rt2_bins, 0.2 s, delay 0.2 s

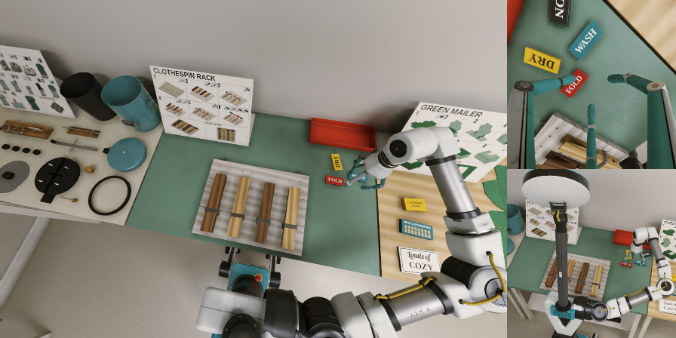R 571 -345 908, -4 2 -100, -99 -13 3, 67, tips 0 -40 200, 35 20 199, -34 19 200. Base. Camera 279 2 1636, 35 7 -93, 18 -98 -1

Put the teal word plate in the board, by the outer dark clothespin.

0 133 123 112 128 127 124 157 128 128 128 128 128 128 128 128 128 128 128 128
